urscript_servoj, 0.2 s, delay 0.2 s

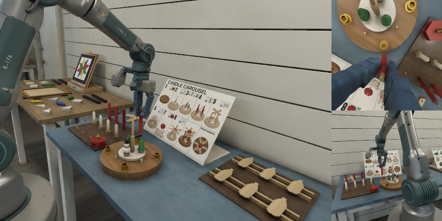R joints 12 18 102 1 59 -8, 531 -107 157, 1 1 -100, 8 100 1, 14. Torso joints 59. Base. Camera -133 -573 442, 84 44 -31, 48 -87 7
servoj([0.2162, 0.3117, 1.7794, 0.0150, 1.0378, -0.1406])
rq_move(215)
set_torso([0.059])
set_base([0.000, 0.000, 0.0000])

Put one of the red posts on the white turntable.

servoj([0.3631, 0.2618, 1.8608, -0.0003, 1.0128, -0.2318])
rq_move(255)
set_base([0.000, 0.000, 0.0002])
